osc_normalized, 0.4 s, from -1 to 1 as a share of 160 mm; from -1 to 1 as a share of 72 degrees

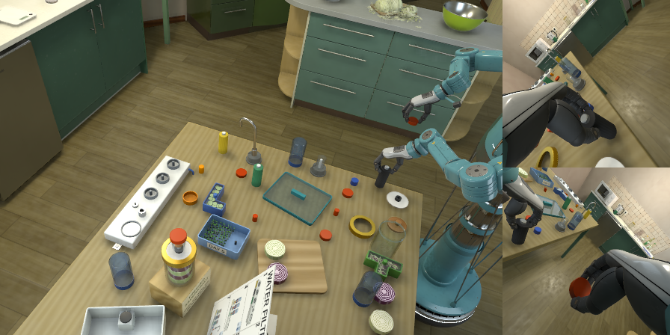R 414 -98 195, 0 0 -100, 99 17 0, 35, tips 15 18 125, 21 69 125, 4 68 125. L 471 147 97, 0 0 -100, -100 -3 0, 30, tips 15 -22 124, 21 -68 125, 4 -67 125. Base. Camera 678 1426 1146, 18 -70 -69, -94 -34 9

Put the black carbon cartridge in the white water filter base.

[0.000, 0.000, 0.000, 0.000, 0.000, 0.000, 0.59, 0.000, 0.000, 0.000, 0.000, 0.000, 0.000, 0.000, 0.000, 0.000, 0.003, 0.074, 0.491, 0.000, 0.000, 0.000, 0.69, 0.002, -0.017, -0.007, 0.002, 0.017, -0.006, 0.004, 0.006, -0.001, 0.000, 0.000, 0.000]
